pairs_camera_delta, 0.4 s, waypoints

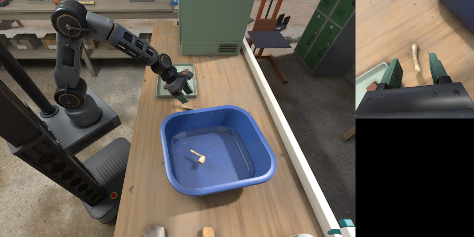R 42 -106 844, 61 67 43, -37 72 -59, 55. Camera 677, -1 -64 -77

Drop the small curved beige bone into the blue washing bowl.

position x=+6 y=+13 z=+14 rotation rx=+0.3 ry=-0.2 rz=-0.1
